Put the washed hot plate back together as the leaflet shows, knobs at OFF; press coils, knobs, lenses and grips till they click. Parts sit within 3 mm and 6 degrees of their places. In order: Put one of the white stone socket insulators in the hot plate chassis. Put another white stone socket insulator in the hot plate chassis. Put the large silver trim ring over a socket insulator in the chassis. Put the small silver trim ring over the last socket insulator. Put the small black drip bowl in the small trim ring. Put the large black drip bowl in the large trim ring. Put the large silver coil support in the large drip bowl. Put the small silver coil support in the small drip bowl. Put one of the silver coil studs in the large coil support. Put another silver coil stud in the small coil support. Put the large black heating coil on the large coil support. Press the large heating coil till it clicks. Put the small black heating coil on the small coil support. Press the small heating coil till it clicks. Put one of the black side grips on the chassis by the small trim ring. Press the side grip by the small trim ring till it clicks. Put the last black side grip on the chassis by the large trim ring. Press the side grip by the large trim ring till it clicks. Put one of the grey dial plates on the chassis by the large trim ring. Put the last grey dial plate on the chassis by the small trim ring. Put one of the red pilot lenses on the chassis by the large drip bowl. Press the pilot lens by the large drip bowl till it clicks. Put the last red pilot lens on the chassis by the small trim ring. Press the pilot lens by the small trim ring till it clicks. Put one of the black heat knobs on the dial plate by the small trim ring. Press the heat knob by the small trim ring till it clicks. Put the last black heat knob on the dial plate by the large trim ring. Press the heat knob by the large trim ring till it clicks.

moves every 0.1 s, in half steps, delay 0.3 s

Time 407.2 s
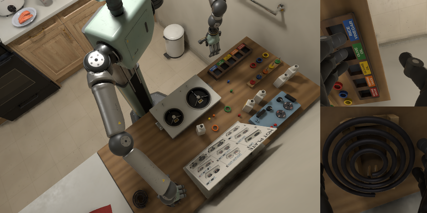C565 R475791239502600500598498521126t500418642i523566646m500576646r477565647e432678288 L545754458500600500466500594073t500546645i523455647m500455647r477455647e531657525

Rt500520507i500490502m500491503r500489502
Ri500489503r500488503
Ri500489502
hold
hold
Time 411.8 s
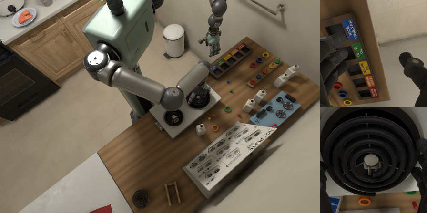C565 R522775385502600499579498561126t500421643i523564647m500572647r477564647e483672330 L545755458500600500466500594073t500546645i523455647m500455647r477455647e532657525

hold
hold
R497496498
R495496496
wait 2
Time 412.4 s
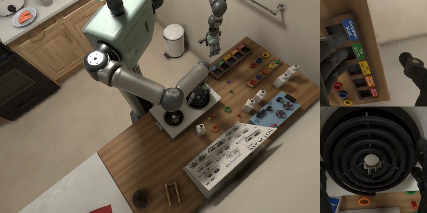C565 R522775385503600500579498561126t500421643i523564647m500572647r477564647e483672330 L545755458500600500466500594073t500546645i523455647m500455647r477455647e532657525

hold
R497502500
R498506499
R498508499
R497508500
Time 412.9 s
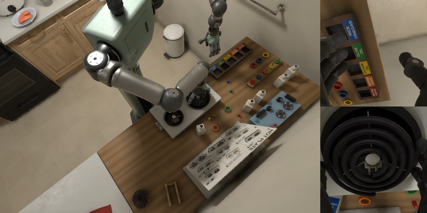C565 R522775385503600500579498561126t500421643i523564647m500572647r477564647e483672330 L545755458500600500466500594073t500546645i523455647m500455647r477455647e532657525

hold
R496500499
hold
hold
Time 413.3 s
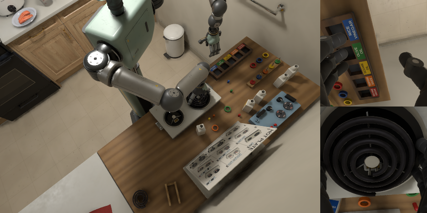C565 R522778385503600500579498561126t500421643i523564647m500572647r477564647e483673330 L545755458500600500466500594073t500546645i523455647m500455647r477455647e532657525

hold
R498498499t500511505i500492502m500495502r500491502
Rt500504502i500497501m500498501r500497501
Rt500500499i500501500m500501500r500501500
hold
Rt500499499i500501500m500501499r500501500
Rt500498499i500501500m500501499r500501500
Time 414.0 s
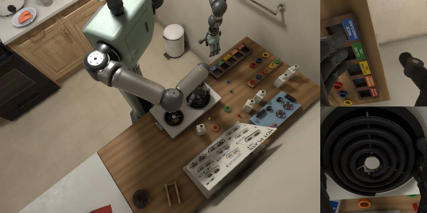C565 R522778385503600500579498561126t500420643i523564647m500572648r477565647e483673330 L545755458500600500466500594073t500546645i523455647m500455647r477455647e532657525

Rt500496498i500503500m500504498r500503500
Rt500494497i500509500m500508496r500509499
Rt500494496i500514496m500509495r500514496
Rt500497498r500511496
Rt500501500i500507496m500503498
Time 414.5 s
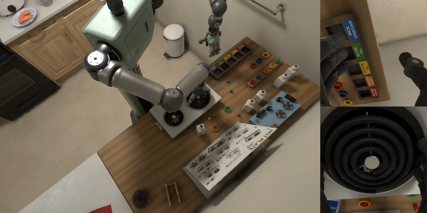C565 R522778385503600500579498561126t500419642i523567647m500574646r477567647e483673330 L545755458500600500466500594073t500546645i523455647m500455647r477455647e532657525

Rt500502501i500503498m500501500
Rm500499500r500501499
Rt500501501
hold
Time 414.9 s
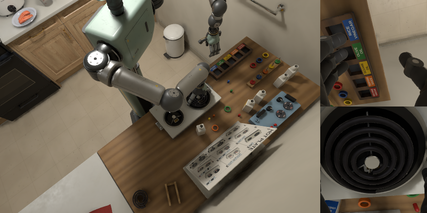C565 R522778385503600500579498561126t500415639i523581643m500582642r477581643e483673330 L545755458500600500466500594073t500546645i523455647m500455647r477455647e532657525

hold
Rm500501500
hold
R496496499
R496480499
R498466499
R498472499
hold
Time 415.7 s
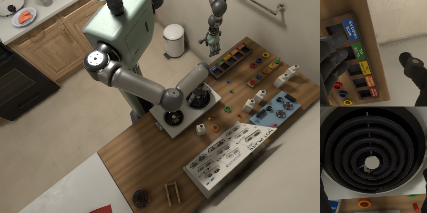C565 R522778385503600500579498561126t500417641i523581642m500582642r477581642e483673330 L545755458500600500466500594073t500546645i523455647m500455647r477455647e532657525

hold
hold
Rt500505503i500497502m500496502r500497502
Rt500508504i500494504m500493504r500493504
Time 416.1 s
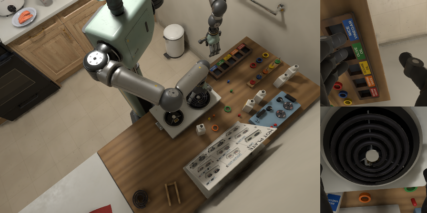C565 R522773385503600500579498561126t500417641i523581642m500582642r477581642e483671329 L545755458500600500466500594073t500546645i523455647m500455647r477455647e532657525

Rt500511504i500491504m500490504r500490504
Rt500511503i500489503m500489503r500489503
Rt500507501i500488501m500490501r500490501
Ri500490500m500491500r500490500
Rt500502500i500490500m500491500r500490500
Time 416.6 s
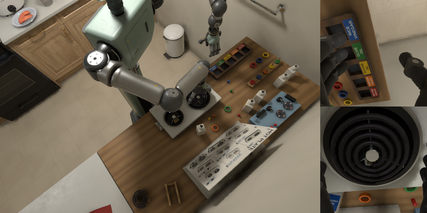C565 R522773385503600500579498561126t500423644i523576646m500576645r477575646e483671329 L545755458500600500466500594073t500546645i523455647m500455647r477455647e532657525

Rt500504500i500490500m500490500r500490500
Rt500507500i500490500m500489500r500490500
Rt500510500i500496500m500495500r500496500
Rt500511500i500497500m500496500r500496500
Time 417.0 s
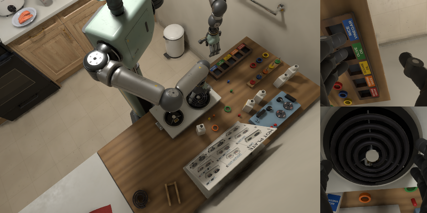C565 R522773385503600500579498561113t500431645i523560647m500561646r477560647e483671329 L545755458500600500466500594073t500546645i523455647m500455647r477455647e532657525

Rt500510499r500498500
Rt500501500i500497500m500496500r500497500
Rt500498499i500499500m500499500r500499500
Rt500500499
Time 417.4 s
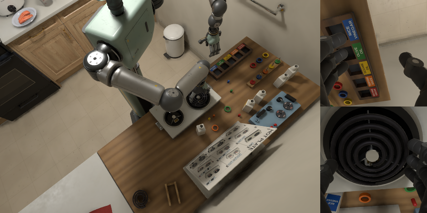C565 R522773385503600500579498561095t500441646i523553647m500553646r477553647e483671329 L545755458500600500466500594073t500546645i523455647m500455647r477455647e532657525

Rt500502500
Rt500509500i500496500m500497500r500496500
Rt500503500i500500499m500501500r500501500
Rt500502500i500501500m500501500r500501500
hold
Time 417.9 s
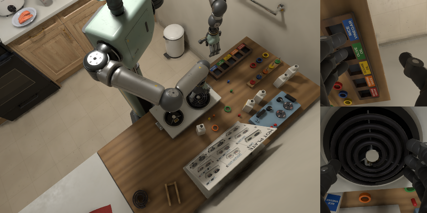C565 R522773385503600500579498561089t500445645i523551647m500551646r477551647e483671329 L545755458500600500466500594073t500546645i523455647m500455647r477455647e532657525

hold
R497508498500502503500
R497520498501502506500
R497524498
R497520498
R497528498
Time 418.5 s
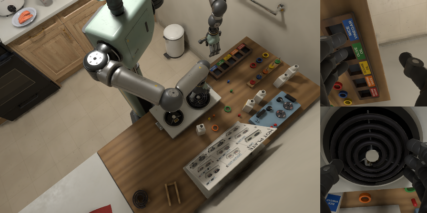C565 R522775384501600500580499560088t500446645i523552647m500552646r477552647e483672330 L545754458500600500466500594073t500546645i523455647m500455647r477455647e532657525

R497534498
R495536496r500502500
Rt500502501
Rt500503501m500502501r500503501
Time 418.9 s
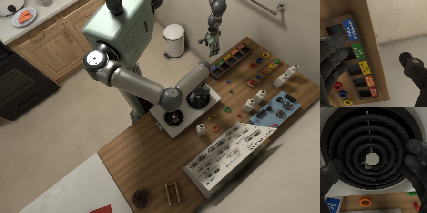C565 R522776385501600500580499560088t500445645i523551646m500551646r477551646e483673330 L544754458500600500466500594073t500546645i523455647m500455647r477455647e532657525

Ri500502501r500504501
R494532495m500503501
R494512495499498502500t500504502
R495494496502498501500i500502501m500503501r500505501e501492498
R497490498r500504500e503486500
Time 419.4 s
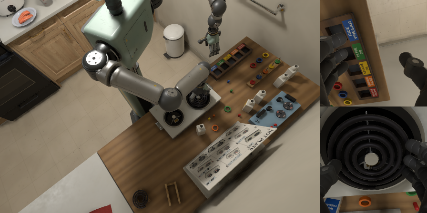C565 R522776385502600501580498560088t500445644i523551646m500551646r477550646e483673330 L545755458500600500466500594073t500546645i523455647m500455647r477455647e532657525

R496492499m500499500r500501500e503492502
Rt500499500i500499500r500498500
Rt500498499
hold
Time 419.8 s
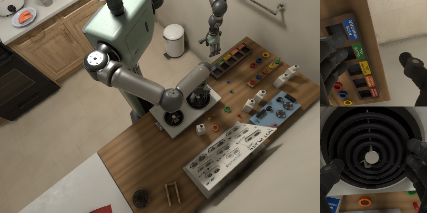C565 R523775384501600501579499561088t500448646i523553647m500554647r477554647e483671329 L546755458499600500466500594073t500546645i523455647m500455647r477455647e532657525

hold
hold
R500500497
R497500498
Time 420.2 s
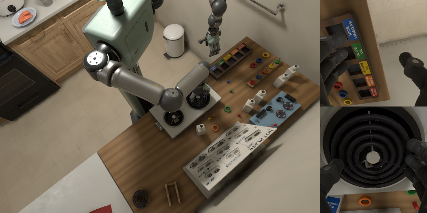C565 R522774384501600501579499561088t500447645i523553647m500552647r477553647e483671329 L545754458500600500466500594073t500546645i523455647m500455647r477455647e532657525

hold
hold
hold
Rt500495500i500504500m500504500r500504500
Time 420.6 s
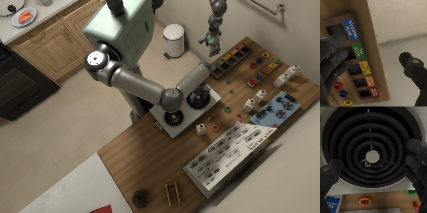C565 R522775384501600501579499561089t500446645i523553647m500552647r477553647e483671329 L545755458499600500466500594073t500546645i523455647m500455647r477455647e532657525

Rt500492500i500508500m500508500r500507500
Rt500489500i500511500m500511500r500510500
Rt500488500i500511500m500511500r500511500
Rt500489500i500511499m500511499r500511499
Rt500488499i500511499m500511499r500511499
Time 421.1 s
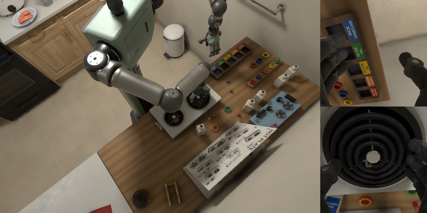C565 R522775384501600501579499561096t500443645i523556647m500556647r477556647e483671329 L545754458500600500466500594073t500546645i523455647m500455647r477455647e532657525

Ri500511497m500511497r500511497
Rt500491497r500508497
Ri500504498m500505498r500505498
hold
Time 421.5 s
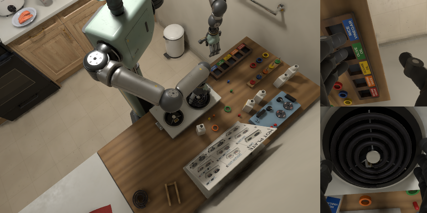C565 R522775384501600501579499561124t500429645i523571647m500570646r477570647e483671329 L545754458500600500466500594073t500546645i523455647m500455647r477455647e532657525

Rm500501500
hold
hold
hold
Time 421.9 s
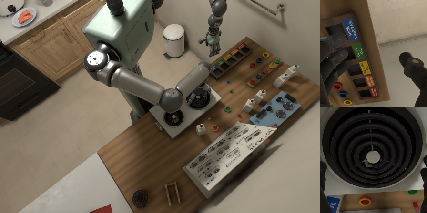C565 R522775384501600501579499561126t500421643i523578644m500578644r477578644e483671329 L545754458500600500466500594073t500546645i523455647m500455647r477455647e532657525

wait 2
R497506500498500499500
R497512500
R496514499
R497512500501500498500
R497506500
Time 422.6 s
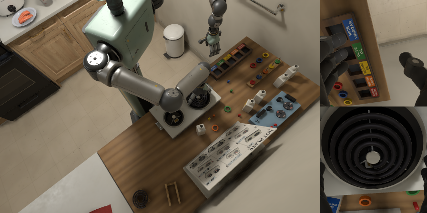C565 R522776384501600501579499561126t500420642i523578644m500578644r477579644e483671329 L545754458500600500466500594073t500546645i523455647m500455647r477455647e532657525

hold
hold
hold
hold
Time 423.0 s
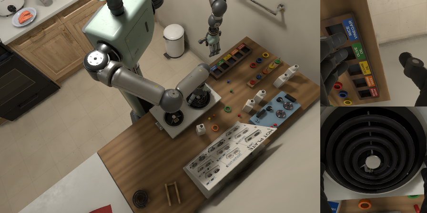C565 R522778384502600501579498561126t500420642i523578644m500578644r477579644e483673330 L545755458500600500466500594073t500546645i523455647m500455647r477455647e532657525

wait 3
Rt500505503i500499501m500496502r500496502
Rt500506503i500497502m500495503r500495503
Rm500495502r500495502
Rt500501500i500496502m500495501r500495501
R497498500t500498499i500496501m500495500r500495500
Ri500496501m500501500r500495500
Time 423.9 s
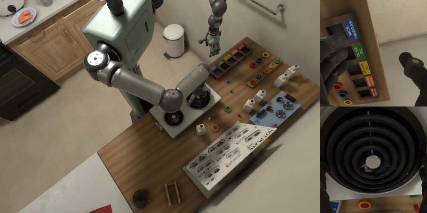C565 R522778384502600501579498561126t500424644i523576645m500574646r477575646e482673330 L545755458500600500466500594073t500546645i523455647m500455647r477455647e532657525

Ri500495500r500495500
Ri500495500r500495500
Ri500495500r500498500
Ri500495500r500501500
Ri500495500
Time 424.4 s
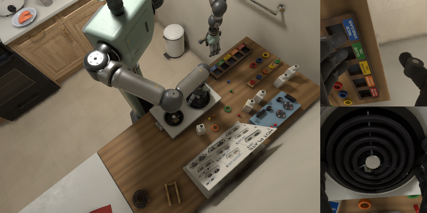C565 R522778385502600501579498561126t500422643i523567647m500575646r477567646e483673330 L545755458500600500466500594073t500546645i523455647m500455647r477455647e532657525

Rt500512504i500496501m500496501r500494501
Rt500521507i500492502m500491503r500489502
Rt500528507i500487503m500487504r500485503
Rt500526507i500486503
Rt500526506i500485503m500488504r500484503
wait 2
R498494499
